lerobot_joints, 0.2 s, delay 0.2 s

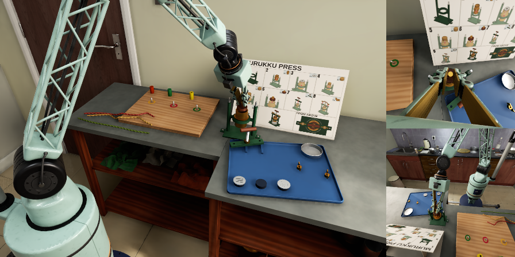R joints 43 25 111 39 21 -61, 690 -506 191, 48 -14 -86, -28 -96 0, 16. Torso joints 21. Base. Camera -412 -680 806, 77 29 -57, 33 -94 -3
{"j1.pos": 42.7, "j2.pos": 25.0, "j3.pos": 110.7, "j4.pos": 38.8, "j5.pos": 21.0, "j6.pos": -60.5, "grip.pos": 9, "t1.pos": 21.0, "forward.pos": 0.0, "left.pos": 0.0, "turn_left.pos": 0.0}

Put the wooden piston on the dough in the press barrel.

{"j1.pos": 42.9, "j2.pos": 25.4, "j3.pos": 110.9, "j4.pos": 40.4, "j5.pos": 20.9, "j6.pos": -62.3, "grip.pos": 6, "t1.pos": 21.0, "forward.pos": 0.0, "left.pos": -0.2, "turn_left.pos": 0.0}
